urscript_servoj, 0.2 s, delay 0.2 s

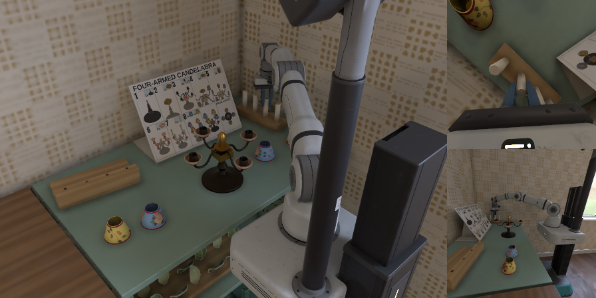R joints 36 71 34 0 75 -2, 672 -449 96, 0 0 -100, 56 83 1, 20. Torso joints 478. Base. Camera -419 694 928, 64 -53 -56, -64 -77 -1
servoj([0.6343, 1.2460, 0.5874, 0.0057, 1.3070, -0.0419])
rq_move(210)
set_torso([0.478])
set_base([0.000, 0.000, 0.0000])

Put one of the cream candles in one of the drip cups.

servoj([0.6280, 1.1242, 0.7099, 0.0057, 1.3045, -0.0356])
rq_move(219)
set_base([0.000, 0.000, 0.0001])
